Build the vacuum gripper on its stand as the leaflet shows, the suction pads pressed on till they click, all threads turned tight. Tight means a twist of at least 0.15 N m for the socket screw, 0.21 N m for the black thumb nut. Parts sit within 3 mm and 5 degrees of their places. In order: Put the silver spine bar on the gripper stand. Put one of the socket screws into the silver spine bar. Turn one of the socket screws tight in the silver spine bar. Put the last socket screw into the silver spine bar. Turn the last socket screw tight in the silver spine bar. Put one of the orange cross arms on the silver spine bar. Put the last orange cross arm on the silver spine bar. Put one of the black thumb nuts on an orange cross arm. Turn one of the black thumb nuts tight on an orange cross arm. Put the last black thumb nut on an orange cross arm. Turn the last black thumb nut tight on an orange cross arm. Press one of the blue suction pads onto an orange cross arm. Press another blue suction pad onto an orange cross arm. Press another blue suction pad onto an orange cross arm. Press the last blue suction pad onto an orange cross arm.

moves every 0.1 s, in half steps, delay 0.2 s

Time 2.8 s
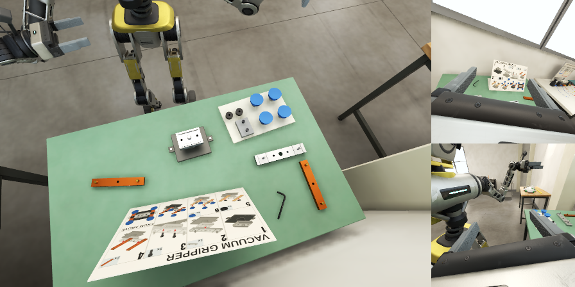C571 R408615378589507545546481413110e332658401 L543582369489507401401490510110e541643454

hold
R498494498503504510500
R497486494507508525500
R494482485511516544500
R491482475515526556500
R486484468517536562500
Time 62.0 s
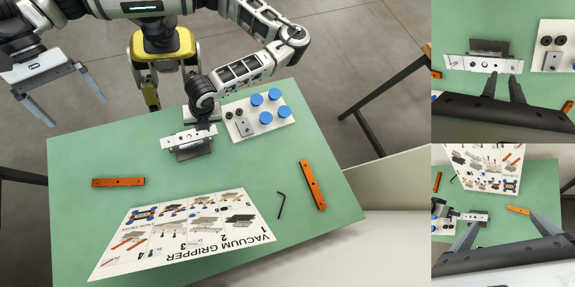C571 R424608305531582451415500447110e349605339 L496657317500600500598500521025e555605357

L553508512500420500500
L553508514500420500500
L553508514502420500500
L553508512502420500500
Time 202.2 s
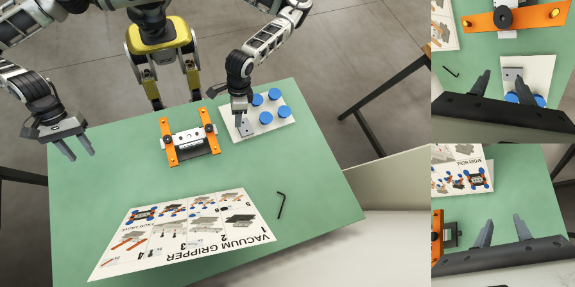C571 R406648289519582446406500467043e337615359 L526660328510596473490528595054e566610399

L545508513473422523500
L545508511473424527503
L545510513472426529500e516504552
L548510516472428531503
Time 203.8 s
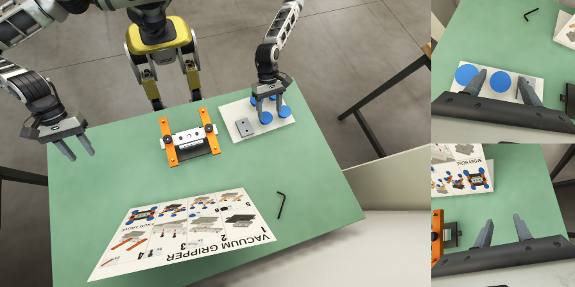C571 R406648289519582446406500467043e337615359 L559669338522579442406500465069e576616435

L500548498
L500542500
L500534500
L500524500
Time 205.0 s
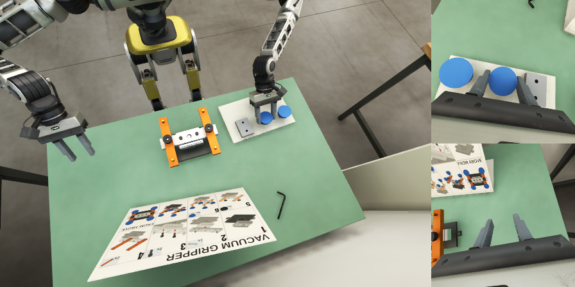C571 R406648289519582446406500467043e337615359 L559682337520579443406500466054e575620433

L500500500500500500490
hold
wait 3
L500480500
L498458498
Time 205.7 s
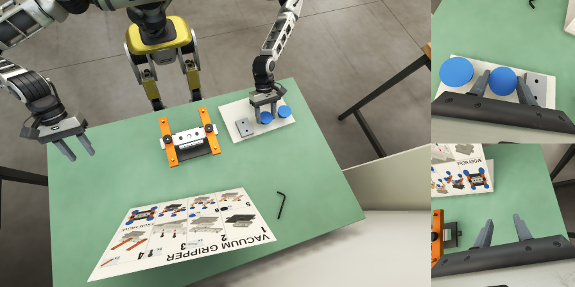C571 R406648289519582446406500467043e337615359 L559682337521579443406500466054e575620433

L485436490500504498500
L468424482500506500500e502478480
L447430471500508500500e499488460
L428442461500510500500
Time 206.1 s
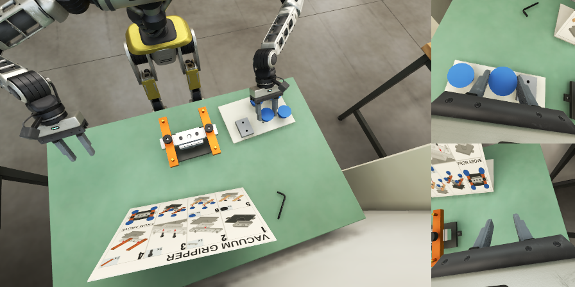C571 R406648289519582446406500467043e337615359 L556672336520579442405500467054e575618433

L417456454500510500500
L413466451500510500500
L410472449500512500500
L410474449500512500500
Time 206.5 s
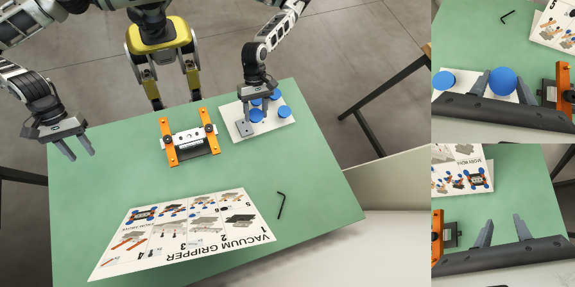C571 R406648289519582446406500467043e337615359 L540660327516579441403500474054e574618421

L410474449500512500500e462500415
L409474451498512500500e458494418
L409476451498514500500e455492424
L409476451500514500500
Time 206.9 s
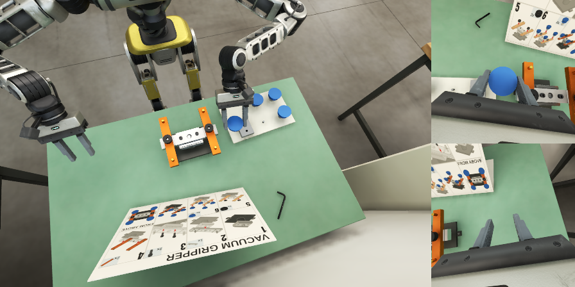C571 R406648289519582446406500467043e337615359 L520654316511579440401501483054e566619402

L409476451500512500500
L409474451500512502500
L409476451500512502500
L409476451498512500500
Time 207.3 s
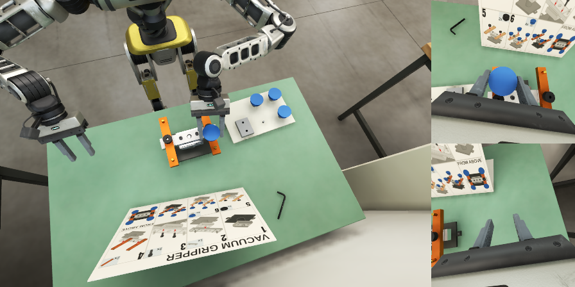C571 R406648289519582446406500467043e337615359 L500649305505579439400501493054e555618385

L409482451498510500500
L411492451500508500500
L426516459500508500500
L445534471498506500500
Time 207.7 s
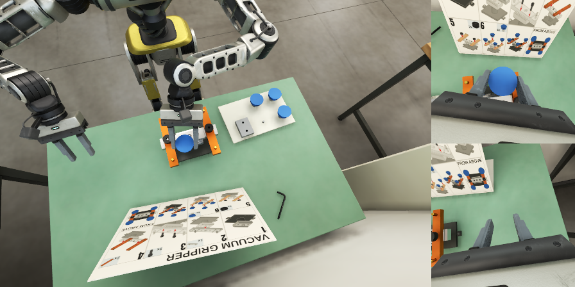C571 R406648289519582446406500467043e337615359 L480644294500579439400500501054e539615372

L472536484
L493530495
L500518500
hold
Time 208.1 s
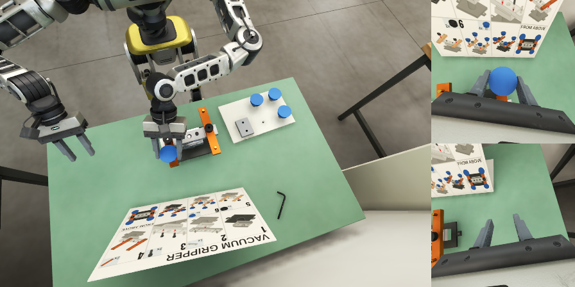C571 R406648289519582446406500467043e337615359 L469650289498579439400501504054e527617367

hold
hold
L502500500
L502504498502500502500
L502508498
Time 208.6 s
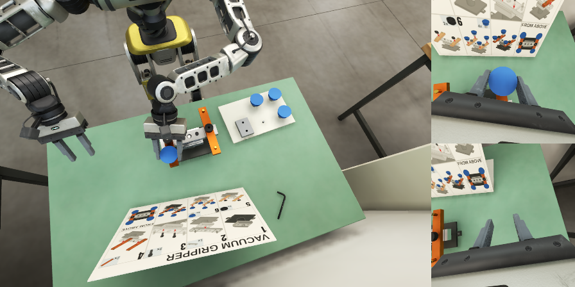C571 R406648289519582446406500467043e337615359 L469652289498579439400501504054e527618367

L502510498502502500500
L502512500
L500512500
L500510500
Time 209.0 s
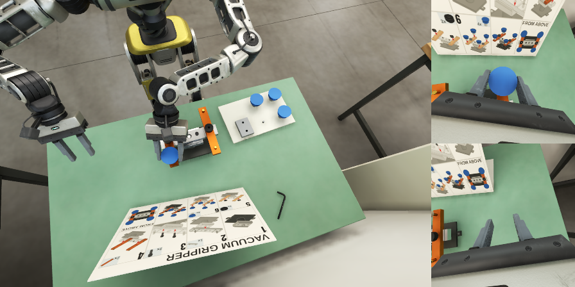C571 R406648289519582446406500467043e337615359 L470654289497580440400500505054e527618367

L500512500
L502512500
L500512500
L502512500
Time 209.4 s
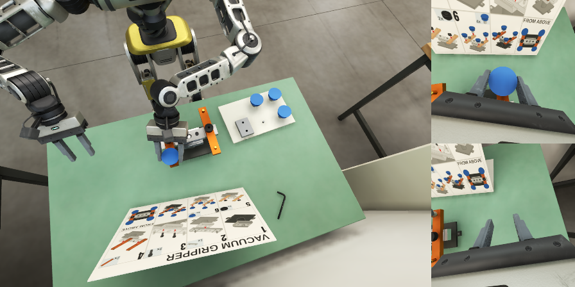C571 R406648289519582446406500467043e337615359 L470656289497580440400500505054e527620367

L500510500
L502514500
L502518500
L502524500
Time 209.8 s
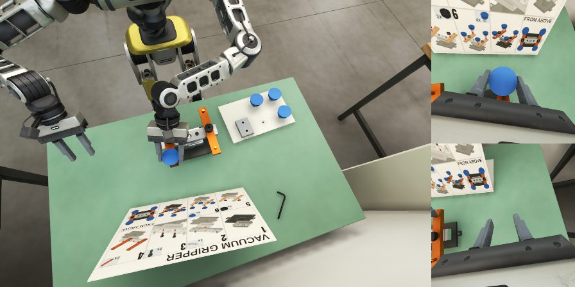C571 R406648289519582446406500467043e337615359 L470657289497579439400500505054e527621368

L502528500
L502532500
L500502498502500500500
hold
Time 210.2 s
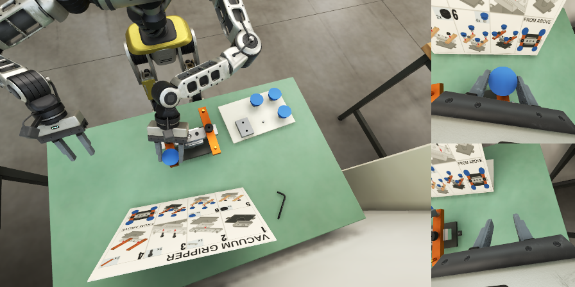C571 R406648289519582445406500467043e337615359 L470658289496578438400500505054e527621368

hold
hold
hold
hold
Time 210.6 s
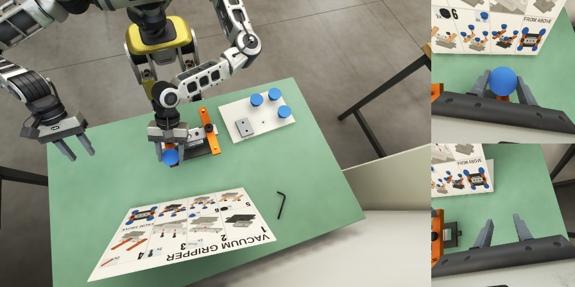C571 R406648289519582446406500467043e337615359 L470658289496579439400499505054e527621368

L502498500504498498500
L502494500
L502494500500500500500
hold
hold
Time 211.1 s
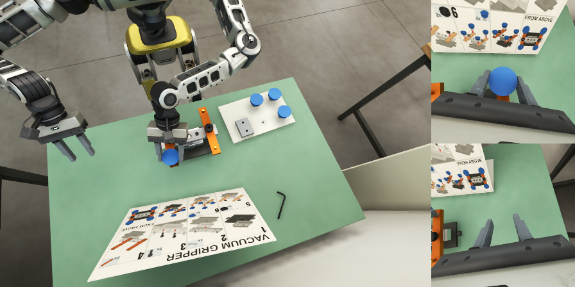C571 R406648289519582446406500467043e337615359 L470658289497580440400499505054e527621367

L500500500500500500500
hold
hold
hold
L500500500500500500513
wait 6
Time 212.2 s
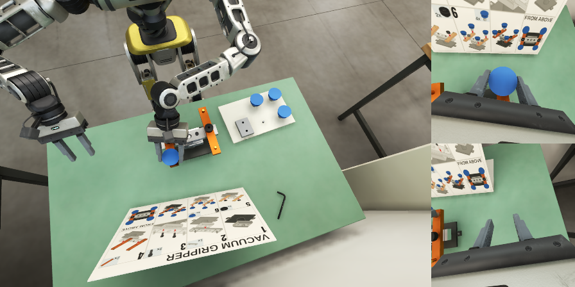C571 R406648289519582446406500467043e337615359 L470658289497580440400499505054e527621367

hold
L500498502
L500480500
L502458500
L516446514500498500500
L537444531504494500500
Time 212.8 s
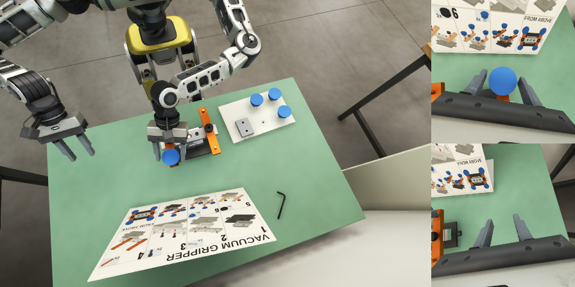C571 R406648289519582446406500467043e337615359 L470656289497580440400499505067e527620367

L558464551506492501500
L575490565508490503500
L582512572510488503500
L584520575510488503500
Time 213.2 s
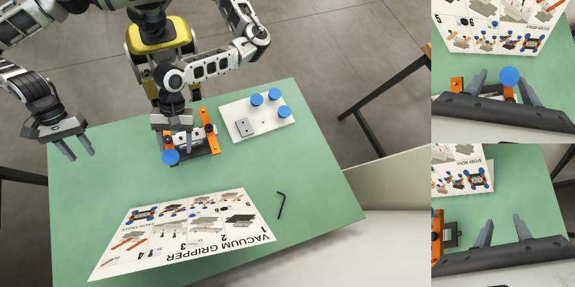C571 R406648289519582446406500467043e337615359 L477645295498581442400499501067e535615370

L584524575512488501500
L584524575512486501500
L584524575512486501500
L584526575512486501500
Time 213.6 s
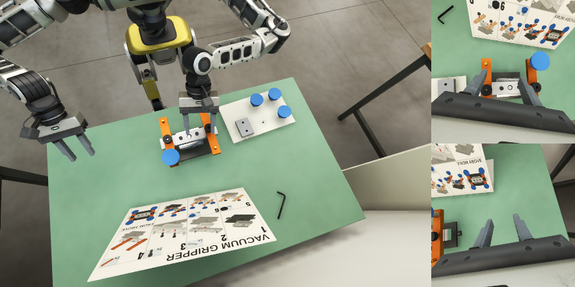C571 R406648289519582446406500467043e337615359 L493648309501584446400497493067e551618382

L584526575512484501500
L584524575512484501500
L584524575512486501500
L584522573510486501503
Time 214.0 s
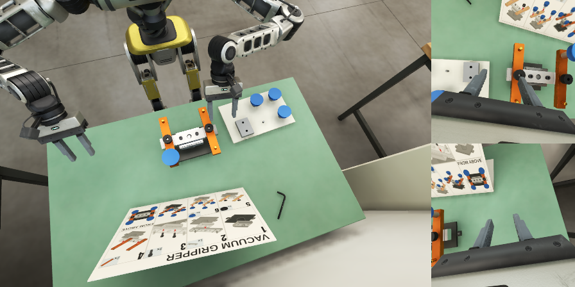C571 R406648289519582446406500467043e337615359 L514653327506589455402497481067e565619398

L584524573510486499500
L582526572510486499500
L580530570508488501500
L576536568506490501500
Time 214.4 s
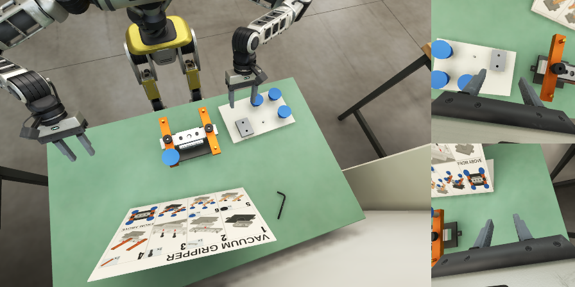C571 R406648289519582446406500467043e337615359 L533659344510592463405498470070e573618419

L556538551504492498500
L533536530
L515524512502498500500
hold
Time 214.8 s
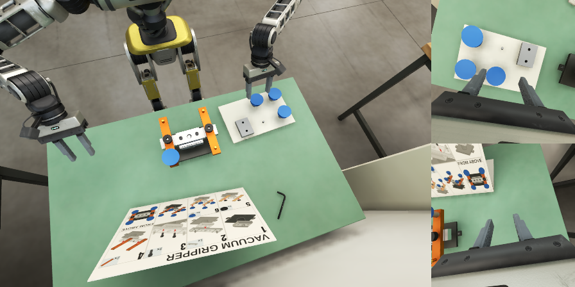C571 R406648289519582446406500467043e337615359 L549666358513594468407500463070e576613439

L502502500
hold
L500502500
L500518500
L500538500
